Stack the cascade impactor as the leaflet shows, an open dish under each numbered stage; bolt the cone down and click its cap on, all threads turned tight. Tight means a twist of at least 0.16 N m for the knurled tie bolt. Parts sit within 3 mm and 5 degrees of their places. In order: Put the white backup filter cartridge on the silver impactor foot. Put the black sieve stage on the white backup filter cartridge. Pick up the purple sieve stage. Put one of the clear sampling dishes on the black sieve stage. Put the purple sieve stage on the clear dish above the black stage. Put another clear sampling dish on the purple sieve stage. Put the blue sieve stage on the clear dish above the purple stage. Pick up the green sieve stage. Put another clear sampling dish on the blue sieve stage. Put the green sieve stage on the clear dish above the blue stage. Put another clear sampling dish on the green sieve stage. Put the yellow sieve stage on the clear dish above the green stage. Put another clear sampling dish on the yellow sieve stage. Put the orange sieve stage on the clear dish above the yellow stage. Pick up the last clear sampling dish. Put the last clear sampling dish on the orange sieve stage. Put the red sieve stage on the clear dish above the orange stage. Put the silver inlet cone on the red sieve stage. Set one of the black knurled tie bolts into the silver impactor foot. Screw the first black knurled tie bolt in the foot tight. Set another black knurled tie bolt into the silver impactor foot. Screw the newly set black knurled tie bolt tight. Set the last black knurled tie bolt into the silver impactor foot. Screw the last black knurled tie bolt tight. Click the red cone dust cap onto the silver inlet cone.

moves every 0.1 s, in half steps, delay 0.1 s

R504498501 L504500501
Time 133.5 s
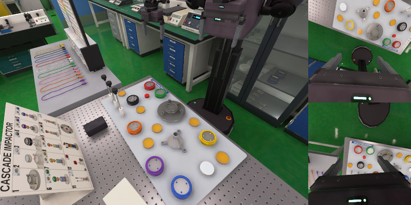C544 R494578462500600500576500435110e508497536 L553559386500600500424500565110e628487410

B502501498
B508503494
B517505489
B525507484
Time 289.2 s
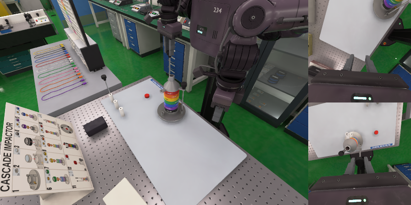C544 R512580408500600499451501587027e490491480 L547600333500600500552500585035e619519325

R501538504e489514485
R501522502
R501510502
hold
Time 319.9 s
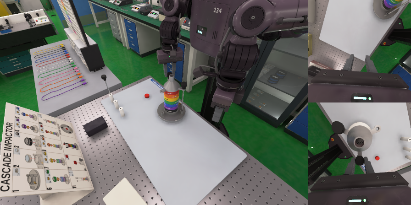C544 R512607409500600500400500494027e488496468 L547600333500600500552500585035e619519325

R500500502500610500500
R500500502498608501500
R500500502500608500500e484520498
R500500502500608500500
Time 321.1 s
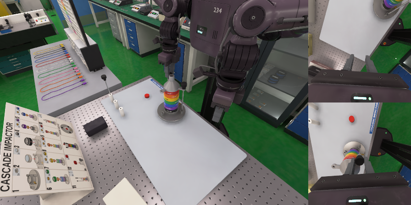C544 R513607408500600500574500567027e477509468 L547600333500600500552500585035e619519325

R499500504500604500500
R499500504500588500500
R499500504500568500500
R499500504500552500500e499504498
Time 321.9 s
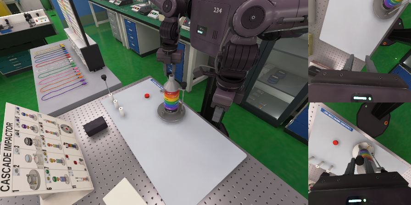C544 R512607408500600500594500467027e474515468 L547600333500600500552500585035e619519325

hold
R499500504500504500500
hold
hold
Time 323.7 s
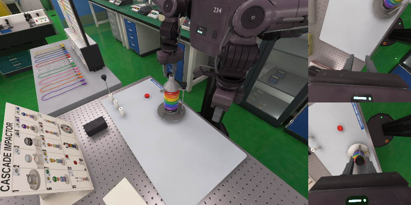C544 R512607408500600500593500536035e476511468 L547600333500600500552500585035e619519325

R500498502500468500500
R501498502
hold
hold
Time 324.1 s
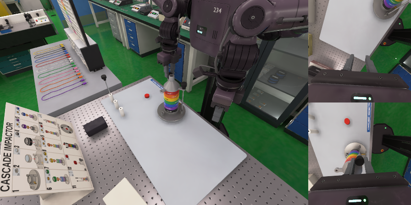C544 R512608409500600500579500561027e477510468 L547600333500600500552500585035e619519325

hold
hold
R500498502498534500500
R500498502498568500500
R500498502500582500500e494512499
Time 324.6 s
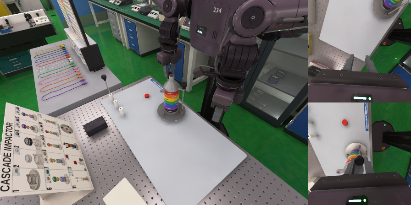C544 R512607409500600500588500547027e477510468 L547600333500600500552500585035e619519325

R500500502500584500500
R500500502500576500500
R499500504500564500500
R499500504500554500500e497506497
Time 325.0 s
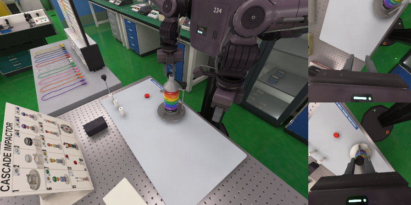C544 R512607408500600500600500493027e475514468 L547600333500600500552500585035e619519325

R499500504500544500500
R500500502500534500500
R499500504500526500510
R499500504500518500508
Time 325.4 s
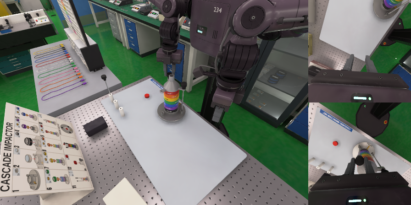C544 R512607408500600500593500464027e474515468 L547600333500600500552500585035e619519325

hold
hold
hold
R503498503500502500500
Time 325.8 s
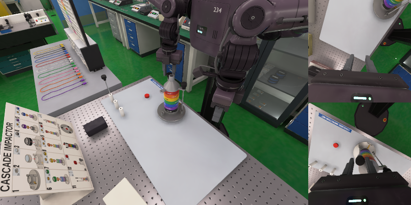C544 R512608409500600500591500459035e474515468 L547600333500600500552500585035e619519325

hold
hold
hold
hold
R499472504498498501511e510476511
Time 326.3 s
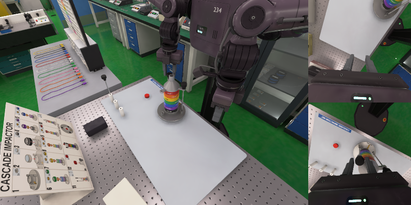C544 R512607409500600500591500458035e474515468 L547600333500600500552500585035e619519325

R493448504498494501500e521450526
R461458509500482500500e513460540
R424480515500470500500e501486548
R403496518500464500500
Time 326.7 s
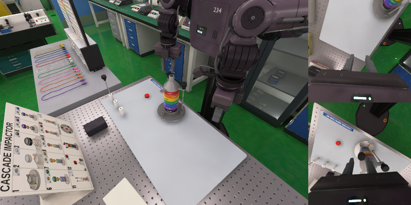C544 R509600409499600499593500464040e477508473 L547600333500600500552500585035e619519325

R394506520500464500500
R394508520500464500500
R399506519500462500500
R399506519501462502500e500500516
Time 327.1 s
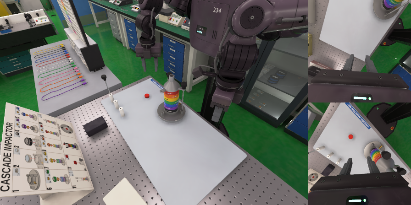C544 R486601413501600499600499490046e475509484 L547600333500600500552500585035e619519325

R397506518500462502500
R397506518500462502500
R397506518500464502500
R397508518500464502500
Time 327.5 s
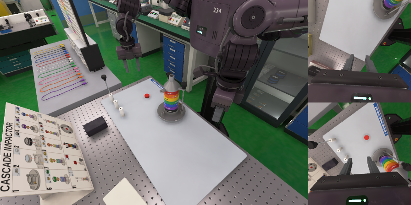C544 R464602416501600499598500519046e474510487 L547600333500600500552500585035e620519325

R399508519500462502500
R399506519500462502500
R403504518500464502500e492518467
R414504514500468502500e487528468
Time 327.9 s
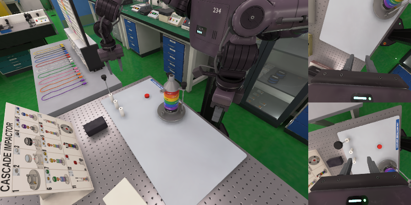C544 R441604420501600499589500546046e473512485 L547600333500600500552500585035e620519325

R429506514500474502500e489526469
R451504509500482502500e493518469
R468500507500488502500
R486498505
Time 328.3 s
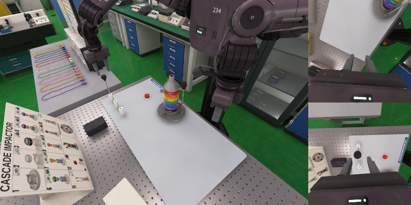C544 R424605422500600499578500562046e471516479 L547600333500600500552500585035e620519325

R497498503500498502500
R501500502
hold
hold
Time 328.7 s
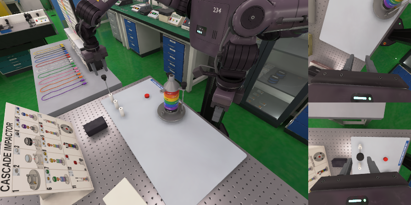C544 R422605422499600499576501565046e471517479 L547600333500600500552500585035e620519325

hold
hold
R504498501
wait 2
R501500502
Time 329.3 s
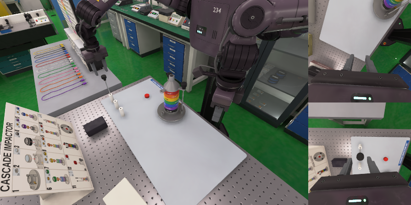C544 R422605422499600499576501565046e471517479 L547600333500600500552500585035e620519325

hold
R502508500
R504520501e490524489
R504528501e488530491
R501526502500500500500
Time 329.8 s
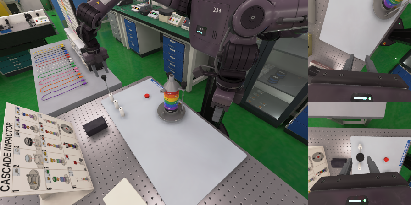C544 R423609422500600499576501565046e471519479 L547600333500600500552500585035e620519325

R502520500
R504514501
R503510503500500500460
R501504502500500500460
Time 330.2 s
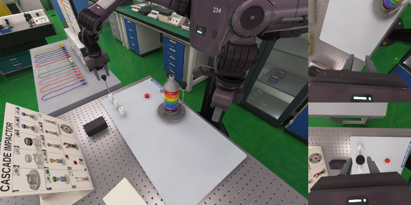C544 R423613422500600500576501565046e469522478 L547600333500600500552500585035e620519325

R501500502500500500460
hold
R501500502500500500463
hold
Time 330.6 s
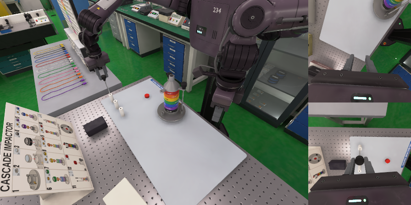C544 R423614422500600500576500565027e469522478 L547600333500600500552500585035e620519325

hold
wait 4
R503472503
R503442503
R503414503
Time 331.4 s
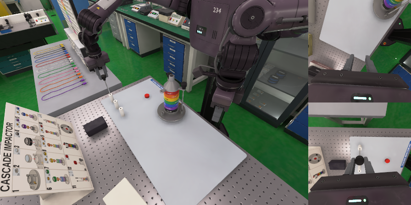C544 R423612422500600500576500565027e470521478 L547600333500600500552500585035e620519325

R504402501500498500500
R511398498500490500500
R522406493500480500500
R544428482500472500500e530452485
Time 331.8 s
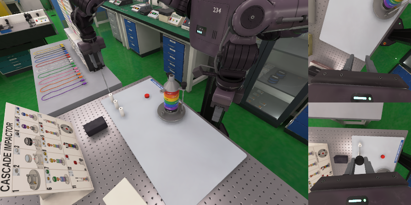C544 R423592421500600499574501567027e473512478 L547600333500600500552500585035e620519325

R566454473500466500500e533452492
R579466470500464500500e526462496
R582470468500464500500e520472495
R582472466500464500500
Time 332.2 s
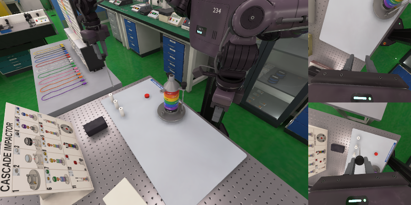C544 R436580416499600499556501583027e480502478 L547600333500600500552500585035e620519325

R581474464500464500500e526472486
R580472466500464498500e533466481
R583472465500464498500e531470481
R582472466500464500500
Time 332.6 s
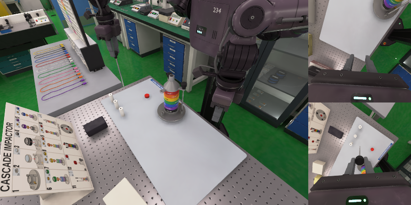C544 R454574408500600500531500595027e486495477 L547600333500600500552500585035e620519325

R582472466500464500500
R580472466498464500500
R580472466499464498500
R580472468500464498500
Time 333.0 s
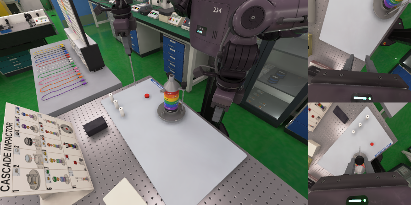C544 R472568399499600500503500600027e492490474 L547600333500600500552500585035e619519325

R582472466500464500500
R580472466500464500500
R577474469500466500500e540482471
R568478473498470500500
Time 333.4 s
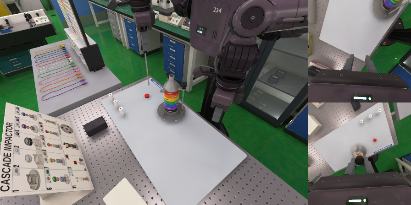C544 R489562391500600500476500597027e499487468 L547600333500600500552500585035e619519325

R555486478498476500500
R534500488500484498500
R515514496500492500500
R506518501
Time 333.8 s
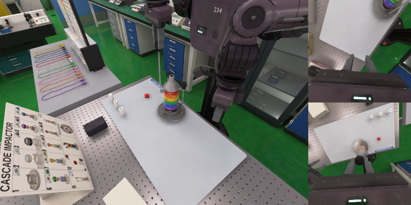C544 R501559386500600500459500591027e504484464 L547600333500600500552500585035e619519325

R501512504
R501506504
hold
R501500502
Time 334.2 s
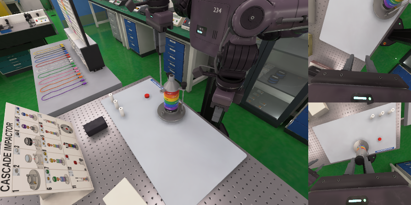C544 R502562385500600500457500591027e503485464 L547600333500600500552500585035e619519325

hold
hold
hold
hold
hold
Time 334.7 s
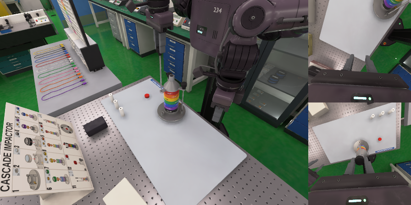C544 R502563385500600500457500591027e503486464 L547600333500600500552500585035e619519325

R501498506
hold
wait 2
R499504504499500498500
R500510502
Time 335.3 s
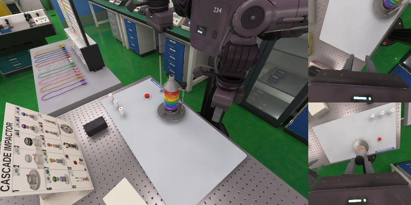C544 R502563386500600500457500591027e502486464 L547600333500600500552500585035e619519325

R500512502
R501512502
R501516504
R501526504
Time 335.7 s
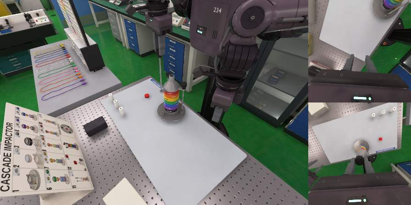C544 R501565385501600499457501590027e500487464 L547600333500600500552500585035e619519325

R501548504
R499566504
R500576502
R501576502e478530480
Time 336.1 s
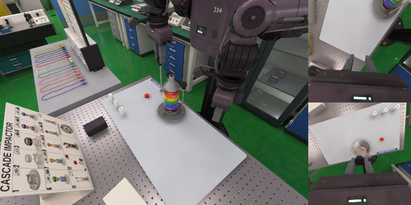C544 R501575385501600499457501590027e496491462 L547600333500600500552500585035e619519325

R501560504
R501538504
R501520504
R501510504
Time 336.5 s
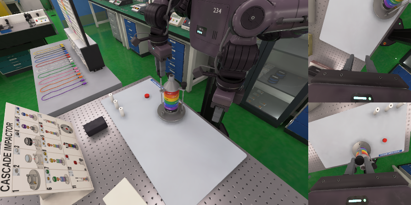C544 R501589385501600499457501590027e492496459 L547600333500600500552500585035e619519325

hold
hold
R501498502
hold
hold
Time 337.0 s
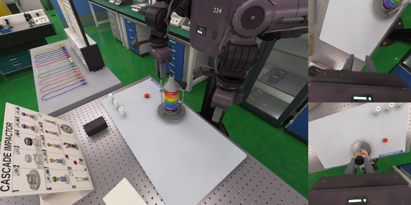C544 R501590385501600499457501591027e491497459 L547600333500600500552500585035e619519325

hold
R501524502
R504550501
R503558503
R501550502
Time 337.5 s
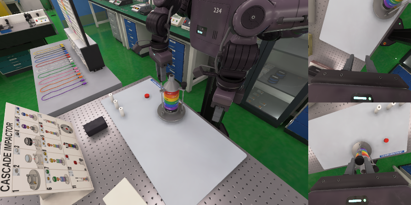C544 R502596385501600499458501591027e490500457 L547600333500600500552500585035e619519325

R501536504
R501520504
R501514504
R501512502
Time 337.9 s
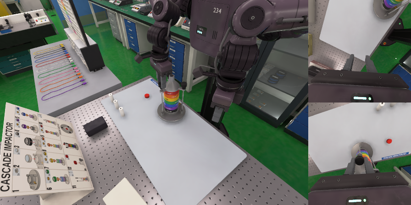C544 R502605385501600499458501591027e487504454 L547600333500600500552500585035e619519325

R501508502
R501506502
hold
R501504502500506500500
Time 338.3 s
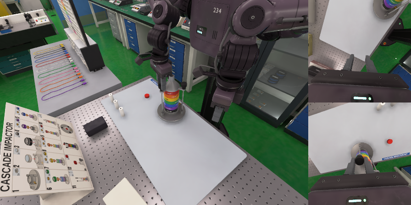C544 R502606385500600499458501591027e487505454 L547600333500600500552500585035e619519325

R502504500500546500500e495510495
R502504500500588500500
R502504500498606500500
R502504500498610500500e480530497
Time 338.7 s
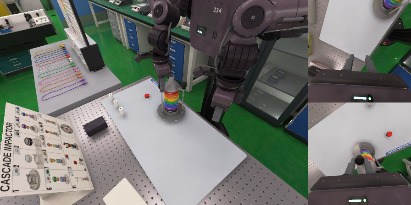C544 R502607385500600499490501599027e486507453 L547600333500600500552500585035e619519325

R502504500500612500500
R503504503498612500500
R503504503498610500500e484530496
R503504503500610500500e495514495
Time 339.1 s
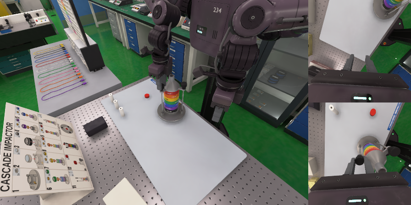C544 R502607385499600499567501574027e481513453 L547600333500600500552500585035e619519325

R503504503500612500500e499508494
R503504503498612500500e506498493
R503504503498610500500
R504504501500604500510e493518494
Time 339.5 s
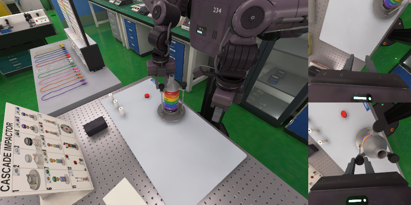C544 R501607385499600500600501500027e481514453 L547600333500600500552500585035e619519325

R504504501500574498508
R506504501498536500500
R506504501500514500500
hold
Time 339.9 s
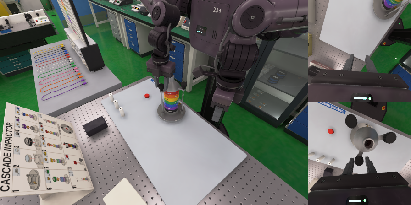C544 R502607385499600500586501448037e480517452 L547600333500600500552500585035e620519325

R499498504
hold
hold
hold
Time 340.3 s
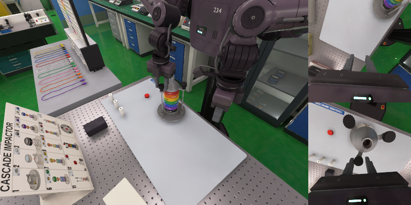C544 R502607385499600501585501447035e480517452 L547600333500600500552500585035e619519325

R501498504498454500500
R501498504498410500500e512478501
R499498504500394500500
R500498502500392500500
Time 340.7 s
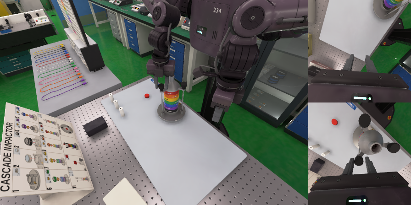C544 R502607385499600500599501487035e481514453 L547600333500600500552500585035e619519325

R501498502500392500500e517474498
R501498504500392502500
R499498504500392502500
R501498504500392500500e521474497
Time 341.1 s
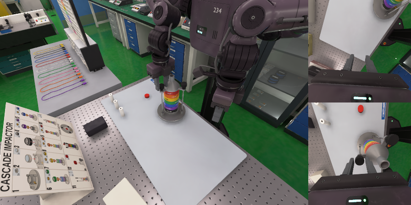C544 R502607385499600499577501564035e484509453 L547600333500600500552500585035e619519325

R501498502500394500500
R501498502500394500500
R499500504500392500500e526474496
R499498504500392500500
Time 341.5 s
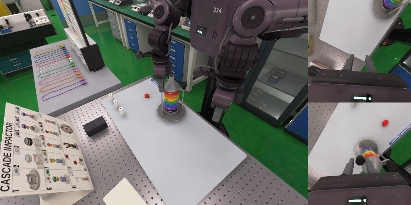C544 R502607385500600499506501600035e489503453 L547600333500600500552500585035e619519325

R501498504500392500500
R501498504500392500500
R501498502498394500500e533476492
R500498502498394500500
